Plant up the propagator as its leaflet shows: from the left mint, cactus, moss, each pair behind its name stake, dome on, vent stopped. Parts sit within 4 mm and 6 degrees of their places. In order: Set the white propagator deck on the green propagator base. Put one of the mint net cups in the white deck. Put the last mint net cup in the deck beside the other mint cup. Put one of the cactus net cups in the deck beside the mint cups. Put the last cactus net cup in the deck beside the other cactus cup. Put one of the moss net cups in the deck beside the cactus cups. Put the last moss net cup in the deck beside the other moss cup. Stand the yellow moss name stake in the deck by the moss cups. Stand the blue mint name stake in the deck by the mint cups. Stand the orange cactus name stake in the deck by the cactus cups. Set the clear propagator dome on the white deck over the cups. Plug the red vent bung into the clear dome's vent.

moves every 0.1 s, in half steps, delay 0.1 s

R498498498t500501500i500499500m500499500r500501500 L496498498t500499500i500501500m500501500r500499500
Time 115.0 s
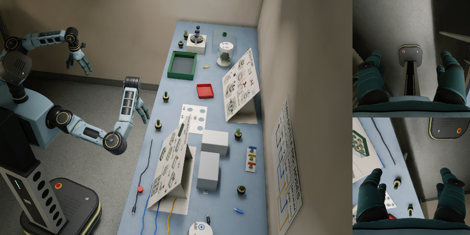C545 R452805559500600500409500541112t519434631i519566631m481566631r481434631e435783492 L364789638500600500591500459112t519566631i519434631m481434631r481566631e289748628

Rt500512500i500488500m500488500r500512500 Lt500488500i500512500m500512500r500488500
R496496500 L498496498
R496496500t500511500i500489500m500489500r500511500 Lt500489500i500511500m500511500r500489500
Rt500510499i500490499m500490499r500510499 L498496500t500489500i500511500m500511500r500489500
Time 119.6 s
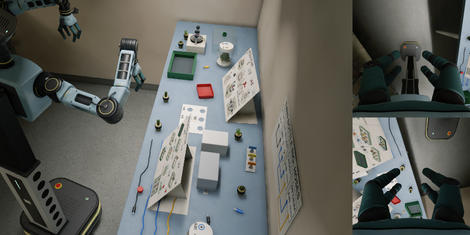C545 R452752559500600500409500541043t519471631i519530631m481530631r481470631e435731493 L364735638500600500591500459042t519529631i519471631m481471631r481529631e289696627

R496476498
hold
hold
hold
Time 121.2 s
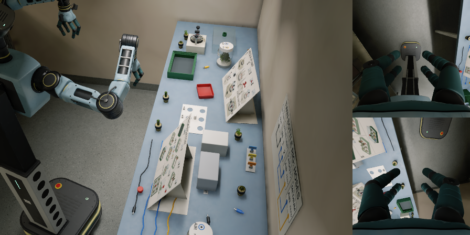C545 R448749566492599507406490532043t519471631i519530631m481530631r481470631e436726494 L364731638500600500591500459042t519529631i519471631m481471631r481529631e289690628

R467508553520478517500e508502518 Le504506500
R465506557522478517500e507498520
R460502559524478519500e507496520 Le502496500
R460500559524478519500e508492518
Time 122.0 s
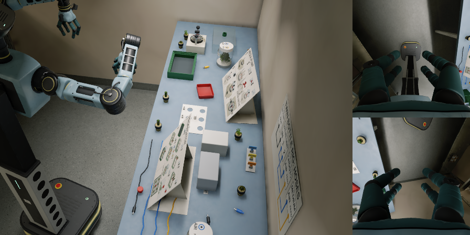C545 R437751585469592525405468503043t519471631i519530631m481530631r481470631e438724500 L364731638500600500591500459042t519529631i519471631m481471631r481529631e289690628

R472486559532488517500
R481482558534492517500e504488510
R491480554534496515500e502492506
R501476548538500513500e502498502
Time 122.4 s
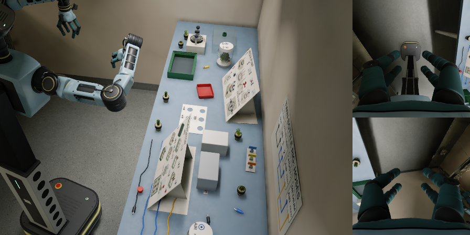C545 R433748595459583538409460490043t519471631i519530631m481530631r481470631e439722502 L364731638500600500591500459042t519529631i519471631m481471631r481529631e289690627

R509472542544494503500e498508494
R511464532554476485500e485438476 Le504502500
R512460516565458464500
R514454502575444444500e492620508
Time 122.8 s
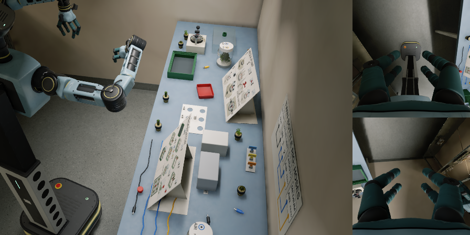C545 R435744602456573552410462477043t519471631i519530631m481530631r481470631e439722502 L364731638500600500591500459042t519529631i519471631m481471631r481529631e289690628

R516450492584434424500e483668530
R516452490584434414500e479638529
R530456481576450416500e474602515
R547460469572466418500e466584497
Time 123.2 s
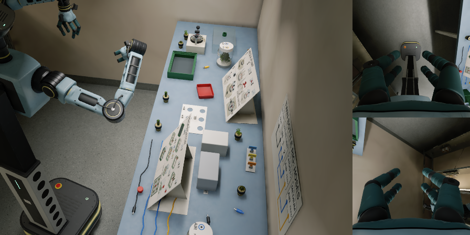C545 R439737601462562569419514443043t519471631i519530631m481530631r481470631e437743503 L364731638500600500591500459042t519529631i519471631m481471631r481529631e289690628

R557470473572484426500e456586491
R562500500569510448500e444588481
R569554532554542483500e439570456
R579626542528570517500e442530422
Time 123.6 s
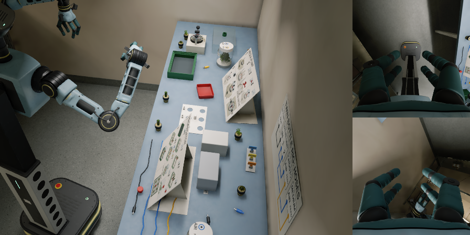C545 R450735601480539590436564458043t519471631i519530631m481530631r481470631e428760501 L364731638500600500591500459042t519529631i519471631m481471631r481529631e289690628

R582702518493592536500e457476395
R571768464457602545500e467442391
R549802397429608552500e470452415
R538770355422616562500e471482449
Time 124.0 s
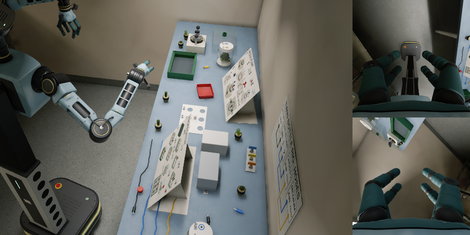C545 R463767601512547587412547487043t519471631i519530631m481530631r481470631e422758488 L364731638500600500591500459042t519529631i519471631m481471631r481529631e289690628

R540686355438622564500e478510483
R545602381458624559500e496518510
R540548407475620551500e511512522
R526524425481614546500e523500527
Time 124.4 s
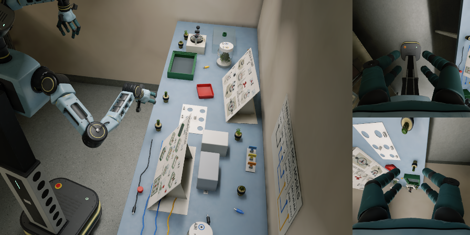C545 R470797580534579551408517536043t519471631i519530631m481530631r481470631e418758482 L364731638500600500591500459042t519529631i519471631m481471631r481529631e289690628

R508514434483606544500e531488527
R490506442483598542500
R475500447481590540500
R467494453481584536500
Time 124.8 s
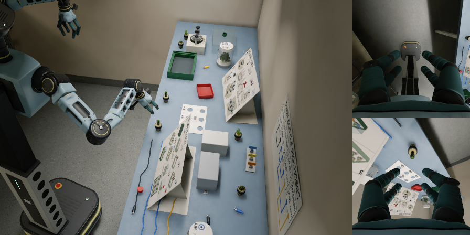C545 R471800569534591523440503580043t519471631i519530631m481530631r481470631e421758486 L364731638500600500591500459042t519529631i519471631m481471631r481529631e289690628

R463494455483588536500
R465498455491598536500
R471508459499604532500
R481514463505606526500e506496504
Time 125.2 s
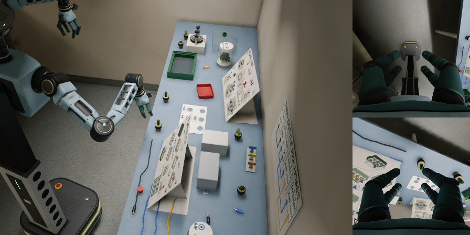C545 R466800562521598502485501599043t519471631i519530631m481530631r481470631e424758490 L364731638500600500591500459042t519529631i519471631m481471631r481529631e289690628

R487520470507600522500e477546523
R493520474508594518500e444600559
R493522480508584514500
R490522484506576512500
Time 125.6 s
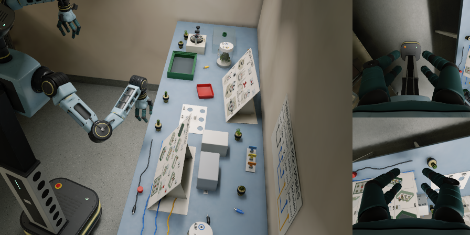C545 R465803556509600499539498592043t519471631i519530631m481530631r481470631e420765494 L364731638500600500591500459042t519529631i519471631m481471631r481529631e289690628

R490520488504566510500
R490516488504558510500 Le502500498
R492512488502548508500 Le502502498
R494510488500540506500 Le504510494
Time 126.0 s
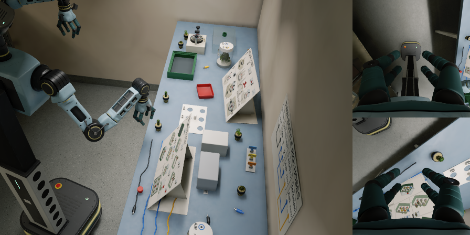C545 R464806555503600501569497572043t519471631i519530631m481530631r481470631e407781510 L364731638499600500591500459042t519529631i519471631m481471631r481529631e289689628

R494504492498530508500 Le504510492
R494500496496522508500 Le504510492
R494496498 Le504510492
Le504508492
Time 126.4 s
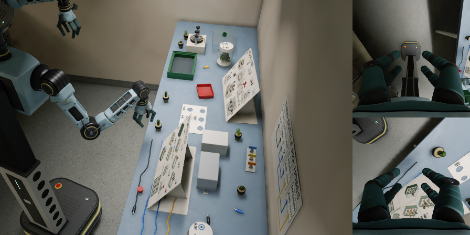C545 R464808553504600502578495563043t519471631i519530631m481530631r481470631e402784516 L364731638499600500591500459042t519529631i519471631m481471631r481529631e289689629

Le504508492
Le504508492
Le504508492
Le504508492
Le504508492
Le504508492
Le504508492
Le504508492
Le504508492
R498498498500500500500
L498500496498500498500
L504504490494500494500
R496498500 L513510480484500486500e492508508
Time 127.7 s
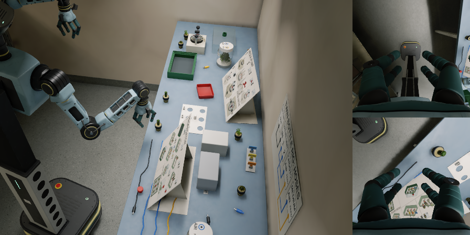C545 R464808553504600502578495563043t519471631i519530631m481530631r481470631e402784516 L364731638500600499591500459042t519529631i519471631m481471631r481529631e289689629

L525516467473500473500e482512514
R496498500 L535516453461498461500e472516517
L546512439449494451500e461522523
L554498429438488440500e453530527
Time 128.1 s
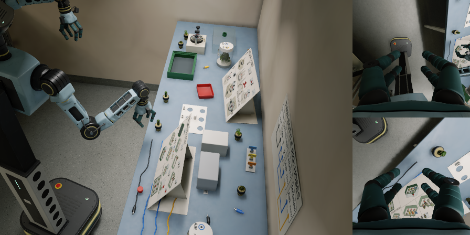C545 R464808553504600502578495563043t519471631i519530631m481530631r481470631e401784516 L369733632515598484590480461042t519529631i519471631m481471631r481529631e286691630

L562478428424476434500e445536529
L564454438414462428500e435542530
L561432462404446427500e427548530
L552416501396430429500e417552526
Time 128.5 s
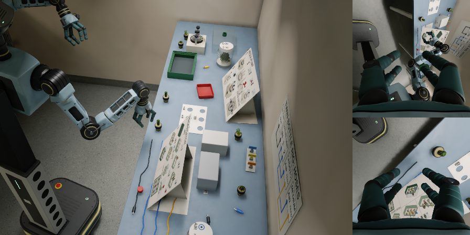C545 R464808553504600502578496563043t519471631i519530631m481530631r481470631e402784516 L380729620550573453578439489042t519529631i519471631m481471631r481529631e278695635

L539416551390412435500e411556522
L517434604385396449500e408560516
L488474654383382465500e404564510
L453530687380372485500
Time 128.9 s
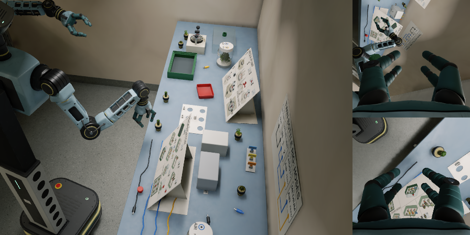C545 R464808553504600502578496563043t519471631i519530631m481530631r481470631e402784516 L388715628589520460542432560042t519529631i519471631m481470631r481530631e265703638

L413596696382366507500e400562493
L369660681383368529500e400556483
L328714642389374549500e403550475
L294746587392384565500e407544468
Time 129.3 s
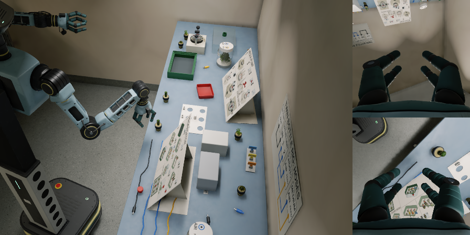C545 R464808553504600502578496563043t519471631i519530631m481530631r481470631e402784516 L375730660596516521481487597042t519529631i519471631m481470631r481530631e249712638

L269752524398398577500e413536464
L257734464402414585500e421530460
L258702416408430588500e427526460
L271662382416446586500
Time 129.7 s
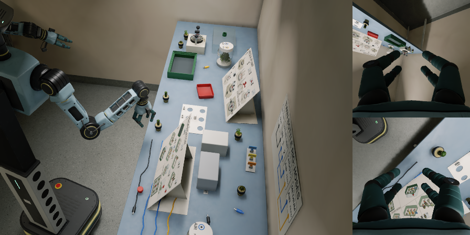C545 R464808553504600502578495563043t519471631i519530631m481530631r481470631e402784516 L339769666559568543430517569042t519529631i519471631m481470631r481530631e233719632

L293622367424460578500
L321582367432472568500
L355552380443482557500
L388530403455488545500
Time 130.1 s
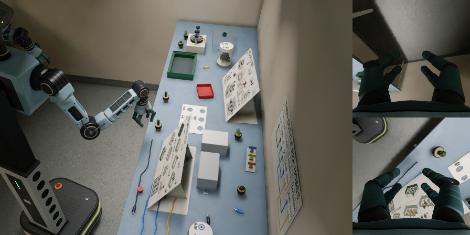C545 R464808553504600502578495563043t519471631i519530631m481530631r481470631e402784516 L306790646518597517411508546042t519529631i519471631m481470631r481530631e223722625

L424516430467494531500
L457506457
L479502479490498510500
hold
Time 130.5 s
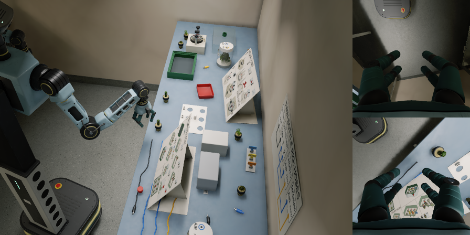C545 R464808553504600502578495563043t519471631i519530631m481530631r481470631e402784516 L294792635502600501409501542042t519529631i519471631m481470631r481530631e219723622

hold
hold
hold
B501500499
B505501497
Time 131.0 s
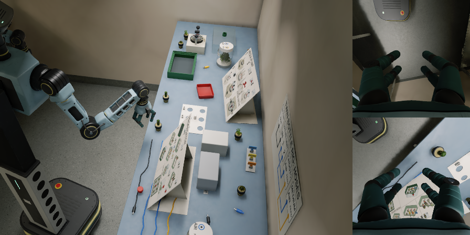C545 R464808553504600502578495563043t519471631i519530631m481530631r481470631e402784516 L293793635500600500409500541042t519529631i519471631m481470631r481530631e219723622

L500500498 B510503495
B514504492
B519504489
B523505487
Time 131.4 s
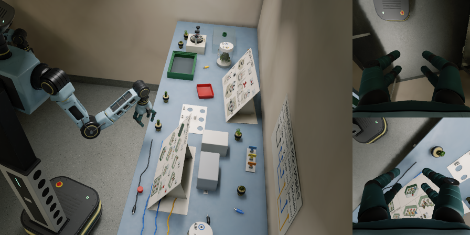C545 R465808554504600502579495561043t519471631i519530631m481530631r481470631e402784519 L296792638500600500409500543042t519529631i519471631m481470631r481530631e221723627

B527507485
B531508482
B535508480
B539509478
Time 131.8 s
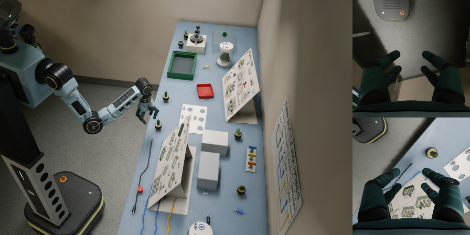C545 R468808559504600502582495558043t519471631i519530631m481530631r481470631e404784527 L303792651500600500412500547042t519529631i519471631m481470631r481530631e228723643

B542510476
B545510474
B548511473
B552512471
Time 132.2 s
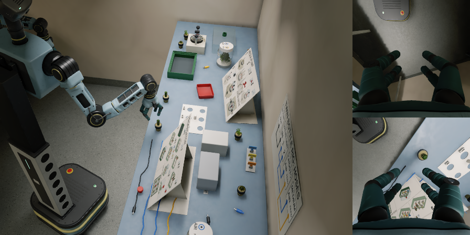C545 R474808567504600502586495551043t519471631i519530631m481530631r481470631e407784538 L316793670500600500415500553042t519529631i519471631m481470631r481530631e241723668

B554512469
B556512468
B558513467
B560514466
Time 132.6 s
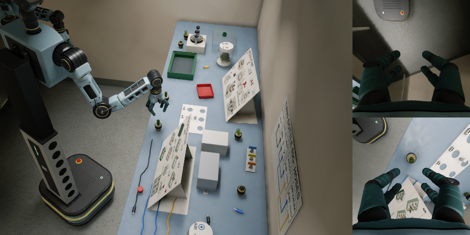C545 R482808575505600501590495543043t519471631i519530631m481530631r481470631e413784553 L334793693500600500421500561042t519529631i519471631m481470631r481530631e259723697

B561514466
B562514465
B563513464
B563513464
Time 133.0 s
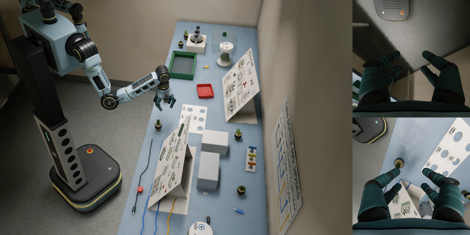C545 R492808584505600501594495533043t519471631i519530631m481530631r481470631e421784569 L357793717500600500427500569042t519529631i519471631m481470631r481530631e283723729

B563514465
B562514465
B562514465
B561514465
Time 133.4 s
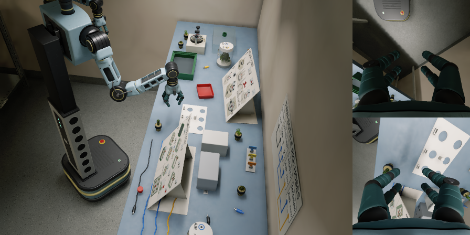C545 R503808592505600500597495523043t519471631i519530631m481530631r481470631e431784585 L384793738500600500435500576042t519529631i519471631m481470631r481530631e311723759

B560513466
B558513467
B556513468
B554512469
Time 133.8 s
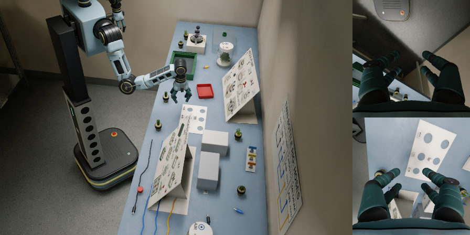C545 R514808598505600500599495513043t519471631i519530631m481530631r481470631e442784599 L411793757500600500444500583042t519529631i519471631m481470631r481530631e341723784

B552511471
B549511472
B545511474
B542510476
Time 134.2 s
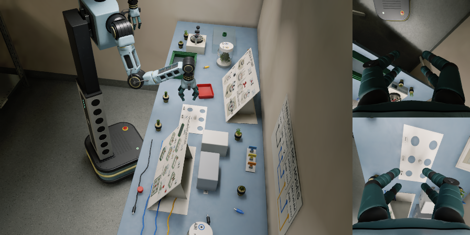C545 R525808602505600499600495503043t519471631i519530631m481530631r481470631e452784610 L437793770500600500452500588042t519529631i519471631m481470631r481530631e370723804

B539509478
B535508480
B531507482
B527506484
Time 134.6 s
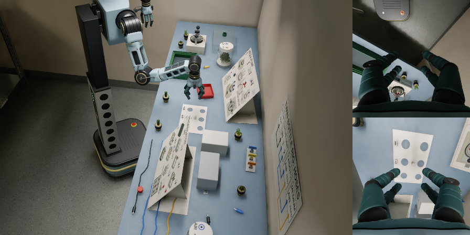C545 R533808605505600499600495497043t519471631i519530631m481530631r481470631e461784617 L456793778500600500458500591042t519529631i519471631m481470631r481530631e392723817

B523506487
B519505490
B515504492
B510502494
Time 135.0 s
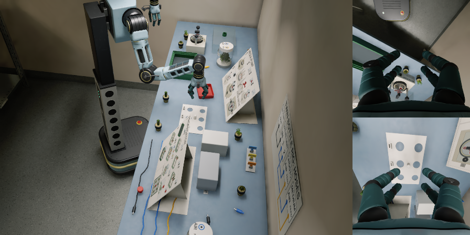C545 R538808606504600499600496492043t519471631i519530631m481530631r481470631e467784622 L469793782500600500462500592042t519529631i519471631m481470631r481530631e406723824

B505501497
hold
hold
hold
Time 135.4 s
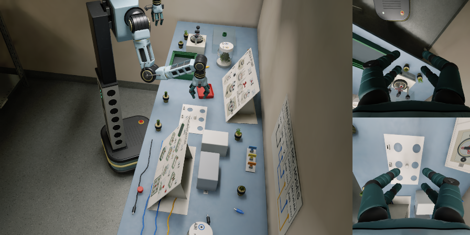C545 R539808607504600499600495491043t519471631i519530631m481530631r481470631e468784623 L472793783500600500463500593042t519529631i519471631m481470631r481530631e410723826

hold
hold
hold
hold
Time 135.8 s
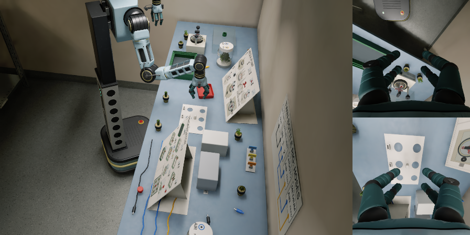C545 R539808607504600499600495491043t519471631i519530631m481530631r481470631e468784623 L472793783500600500463500593042t519529631i519471631m481470631r481530631e410723826

hold
R504512502501494501500t500504500i500495500m500495500r500505500
R513528505500486503500t500504499i500494499m500494499r500506499
R525548510501478504500t500504500i500496500m500496500r500504500e507490480
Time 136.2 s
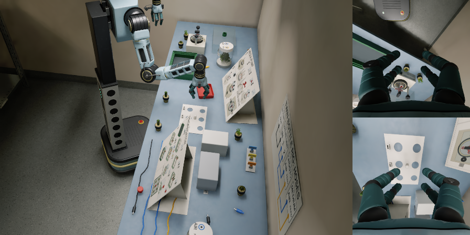C545 R539809606504600499600496492042t519471631i519529631m481529631r481471631e468784623 L472793783500600500463500593042t519529631i519471631m481470631r481530631e410723826

R529560511501472504500t500504499i500494498m500494498r500506498e507482464
R526558511501474504500t500500501i500499500m500499500r500501500e506480459
R521548508501478504500e509484468
R510530505i500502501m500502501e506490483
